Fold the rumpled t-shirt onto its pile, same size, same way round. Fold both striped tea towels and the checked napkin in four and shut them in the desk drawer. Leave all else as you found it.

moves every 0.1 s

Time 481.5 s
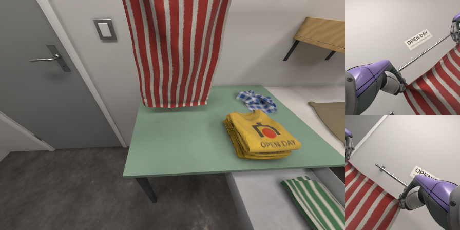C545 R539476357475574562472433569000t514545624i522550625m506550627r488547622e596513278 L467476353519574565479567429000t514452623i522448626m503453626r488453622e406512281 E500545

R502500476 L501500476499501500500
R502499476 L501499476
R501499476 L502499476
R501500476499499500500 L501500476500501500500
R502500476 L501500475
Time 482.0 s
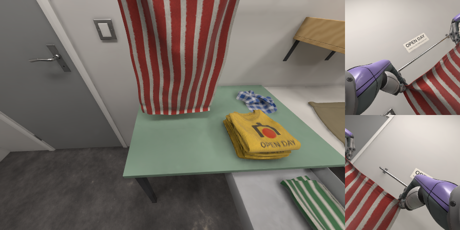C545 R539476344474574561471433568000t514545624i522550625m506550627r488547622e601514273 L467476340519574564478567429000t514452623i522448626m503453626r488453622e403512278 E500545

R502500476499499500500 L501501476499501500500
R502502476 L501501476499501501500
R502502476499499500500 L501502476499501501500e492496492
R501502476499499499500 L501503476499501500500
R501502476 L501503476498501500500
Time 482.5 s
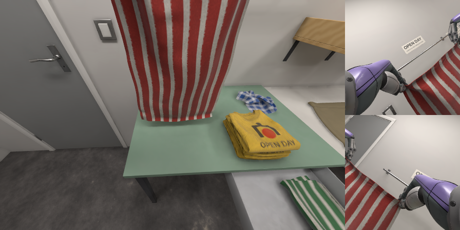C545 R540477331473575560469434569000t514545624i522550625m506550627r488547622e606514268 L468477327520575563477566429000t514452623i522448626m503453626r488453622e399511274 E500545

R501504476499499500500 L501503476
R502504476499498500500e510499486 L502503476499501501500
R502504476 L501503476
R501504477499499500500 L501504477499501500500
R501504481 L500503481
